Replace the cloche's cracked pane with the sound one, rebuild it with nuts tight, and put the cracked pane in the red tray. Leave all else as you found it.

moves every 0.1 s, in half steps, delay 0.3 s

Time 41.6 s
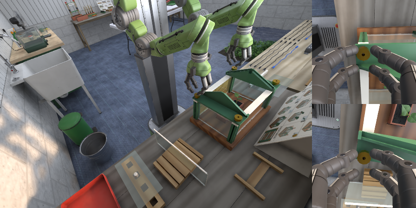C543 R528606387500600501575501434018t518483646i518517647m482517646r482483647e475567437 L587606433500600500557500418018t518517647i518483646m482483647r482517647e550566496

R499506502500560500500 L499506502500560500500
R497508500500566500500 L498508503501564498500
R497506500500566500500e501510498 L496506502500566500500
R499506502500566500500 L497506500500566500500
R499508502500562500500t500502500i500497500m500498500r500502500 L499508502498562499500t500498500i500502500m500502500r500498500
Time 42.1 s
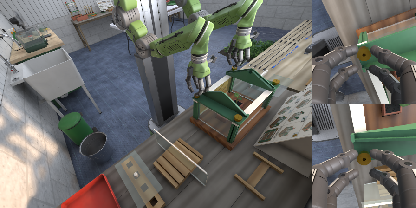C543 R528608387500600500540500408018t518483646i518517647m482517646r482483647e475569438 L587608433500600500517500401018t518517647i518483646m482483647r482517647e550567496

R499514502498546499500t500503499i500495498m500496499r500505498 L499514502498544499500t500497499i500504499m500505499r500495499
R499520502498526499500t500502500i500497500m500498500r500502500 L498520503500526500500t500498500i500502500m500502500r500498500
R499522502500510500500t500504500i500495500m500496500r500505500 L497522500t500495500i500504500m500505500r500495500
R499518502r500503501 L499518502m500504500r500496500
Rt500504500i500495500m500496500r500504500 L499510502t500495500i500504500m500505500r500495500
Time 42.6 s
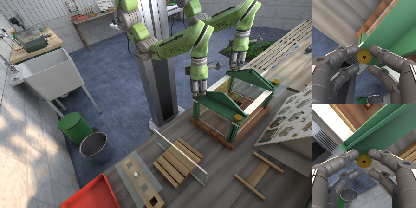C543 R528611387500600500495500400012t518485646i518513646m482514646r482486646e475572438 L587611433500600500472500404013t518515646i518486646m482486646r482514646e550571497

R499502502t500504500i500495500m500496500r500505500 Lt500495500i500504500m500505500r500495500
Rt500504500i500495500m500496500r500505500 Lt500495500i500504500m500505500r500495500
Rt500504500i500495500m500495500r500505500 Lt500495500i500504500m500505500r500495500
Rt500504500m500495500r500505500 Li500505500r500499500
Rt500501500i500498499m500499499r500502499 Lt500497499i500503499m500504498r500496498
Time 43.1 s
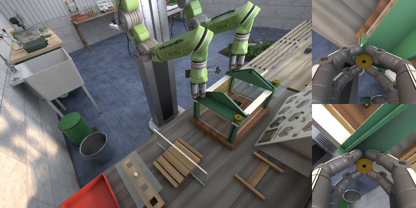C543 R528614387500600500494500400000t518491646i518508647m482510647r482491647e474573438 L587614433500600500471500404002t519508647i518490646m482492647r482508647e550572497

R499498502500494500500t500504498i500492496m500493497r500508496 L499498502500494500500t500494496i500508496m500509495r500491495
R499500502500456500500t500508497i500486494m500488495r500513494 L499500502500456500500t500491495i500512494m500513493r500486493
R499498502500416500500t500510496i500483493m500485494r500516493 L499498502500416500500i500512494
R499498502500394500500i500484493 L498498503500394500500t499493497i500511495m500513494r500486494
R499498502498390499500 L499496502500390500500
R499498502498390499500m500487494 L499496502500390500500
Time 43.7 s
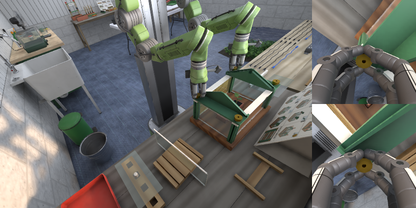C543 R528614386500600500515500401000t519494646i518506647m482506646r482494647e474572438 L587614432500600500491500400000t519503645i518495645m482496645r482504645e550571497

R499500502500390500500e498478503 L499498502498390499500t499493497e500492500
R499500502500390500500 L499498502498390499500
R499498502500390500500 L499498502500390500500
R498500503500390500500 L499498502500390500500
R499500502500390500500 L499498502500390500500
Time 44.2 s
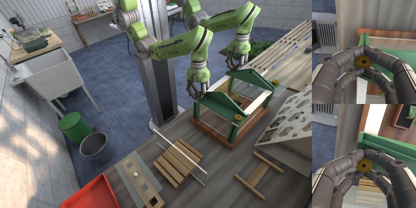C543 R528614386500600500590500457000t519494646i518506647m482506646r482494647e473568439 L587614433500600500578500437000t519503645i518496645m482497645r482503645e549568498

R499498502500390500500 L499498502500390500500
R499498502500390500500 L499498502500390500500
R499500502500390500500 L499498502500390500500
R499500502500390500500 L499498502500390500500
R499500502500390500500 L498498503500390500500
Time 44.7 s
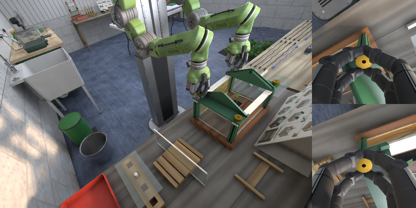C543 R528614386500600501585500552000t519494646i518506647m482506646r482494647e473564439 L587614433500600500595500531000t519503645i518496645m482497645r482503645e549563499

R499500502500390500500 L499498502500390500500
R499500502498390499500 L499498502500390500500
R499500502498390499500 L499498502500390500500
R499498502500390500500 L498498503500390500500
R499500502500390500500 L499498502498390499500
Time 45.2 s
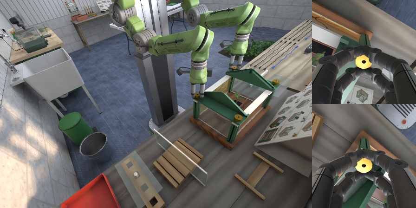C543 R528614386499600500504500600000t519494646i518506647m482506646r482494647e473561439 L587614433500600500527500596000t519503645i518496645m482497645r482503645e549558499

R499500502500390500500 L499498502498390499500
R499500502500390500500 L499498502500390500500
R499500502500390500500 L499498502500390500500e500498500
R499500502500390500500 L499498502500390500500
R499500502500390500500 L499498502498390499500e499508502
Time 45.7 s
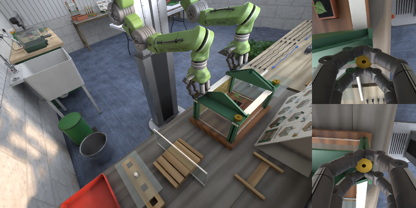C543 R528614386499600500419499558000t519494646i518506647m482506646r482494647e473557440 L587614433500600500434500575000t519503645i518496645m482497645r482503645e548554499

R499500502501390498500 L499498502500390500500
R499500502501390498500e499496502 L499498502500390500500e500500500
R499500502500396500500 L499498502500396500500m500511495e500502500
R499498502500434500500t500505497i500490495m500492496r500509495e499500502 L499498502500434500500t499498498i500505497m500506497r500495497
R499498502500474500500t500497499i500501498m500502499r500499498 L499498502500474500500t499506500i500497500m500496500r500504500
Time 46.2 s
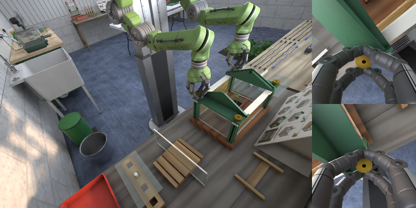C543 R528614386500600500407500464000t519494646i518506647m482506646r482494647e472554440 L587614433500600500401500487000t519503645i518496645m482497645r482503645e548554499

Rt500492500i500508499m500508500r500492499 Lt499511501i500491501m500490501r500511501
Rt500492501i500509500m500508501r500492500 Lt499511501i500490501m500489501r500511501
Ri500509501m500508501r500492501 Lt500509502i500490502m500490502r500511502
Ri500504500r500496500 Lt500503501i500495501m500495501r500505501
Ri500501500m500501500r500499500 L499498502i500499500m500499500r500501500
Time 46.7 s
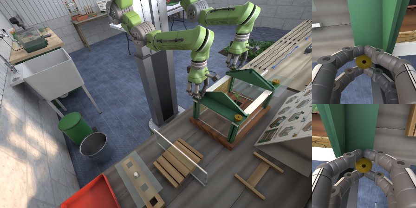C543 R528614386499600500428500431004t519489646i518509646m482510646r482490646e472554440 L587614433500600500414500450004t518511646i518491645m482491646r482509646e548554499

R499500502500508500500 L499498502500508500500t500498500i500501500
R499500502500544500500 L499498502500544500500
R499498502498584499500 L499500502500584500500r500499500
R499498502498604499500 L499500502498604499500
R499498502500608500500 L499498502500608500500
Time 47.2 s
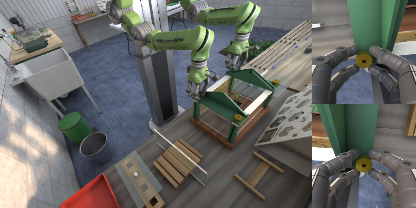C543 R528614386499600500424500435014t519486647i518515647m482515647r482485646e472555440 L587614433500600500411500454014t518515647i518485646m482485647r482515647e548555499

R499500502500610500500 L499498502500610500500
R499500502500610500500 L499500502500610500500
R499500502500610500500 L499500502500610500500
R500500500500610500500r500498501 L499500502500610500500
R500500500502610501500r500497502 L500498500500610500500
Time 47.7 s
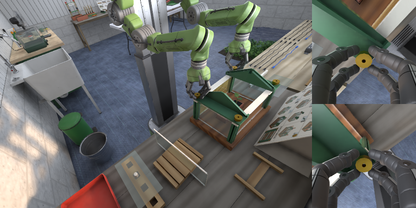C543 R528614386500600500403500522013t519485647i518515647m482514647r482487646e472559440 L587614433500600500410500545013t518514647i518485647m482485647r482514647e548558499

R499500502502610501500 L500498500500610500500
R499500502500610500500r500499500 L499500502500610500500
R499498502500610500500r500500499 L496500502500610500500
R498498503500610500500 L496500502500610500500
R499498502500610500500 L499498502500610500500
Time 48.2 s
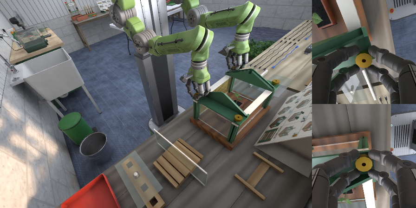C543 R528614386500600501465499594013t519485647i518515647m482514647r482485647e473564439 L587613432500600500488500599012t518514647i518486646m482485647r482514647e549562499

R499500502500610500500 L502498501500610500500
R500500500500610500500 L499500502500610500500
R500500503500610500500 L499500502501610498500
R499500502502610501500 L499500502501610498500
R500502500502610501500m500502500e502508497 L500498500500610500500
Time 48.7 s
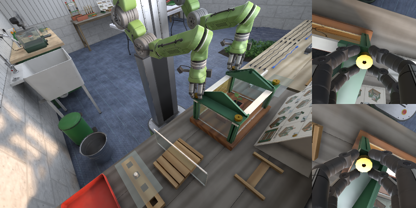C543 R527613387501600500559500581013t519485647i518515647m482513646r482485646e473568439 L587613433500600500576501565012t518514647i518486646m482487646r482514647e549565498

R500500500500610500500 L499500502500610500500
R499500502500610500500m500501500 L499500502500610500500
R499496502500610500500 L499498502500610500500
R499498502500610500500 L499498502500610500500
R499500502500610500500 L499500502500610500500
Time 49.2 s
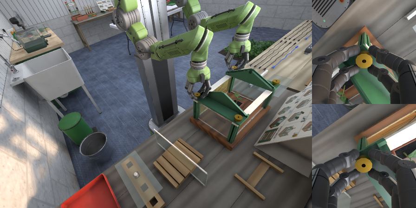C543 R528614386500600500600500495013t519485647i518515647m482515646r482485646e474572438 L587614433500600500596500472012t518514647i518486646m482486646r482514647e549569498

R500500500500610500500 L500500500500610500500
R499500502500610500500t500504499i500498500m500498500r500502500 L499498502500610500500t500496500i500503500m500502500r500497500
R498500503500610500500t500506499i500495500m500496500r500504500 L499498502500608500500t500494500i500505500m500504500r500495500
R498500503500602500500m500496500 L496500502500602500500t500494500m500504500r500495500
R499498502500566500500t500504500i500495500m500495500r500504500 L498500503500566500500t500494500i500505500m500505500r500501500
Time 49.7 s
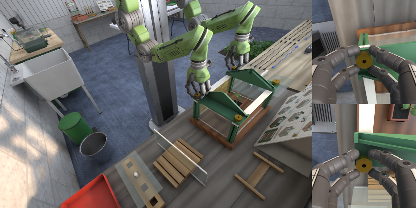C543 R528614386500600500551500414013t519486647i518514646m482515646r482485646e475575437 L587614432500600500529500404012t518514647i518486646m482486646r482514647e550572497

Rt500504500i500495500m500495500r500504500 L499498502500526500500t500499500i500505500m500505500
R499498502500504500500t500504500i500495500m500495500r500504500 L499498502500504500500i500505500m500505500
Ri500496500m500495500r500504500 Li500504500m500505500
R499500502m500495500r500505500 Lt500495498i500504498m500504498r500495498
Rt500503499i500495498m500496498r500504499 Lt500491496i500508495m500508495r500490496
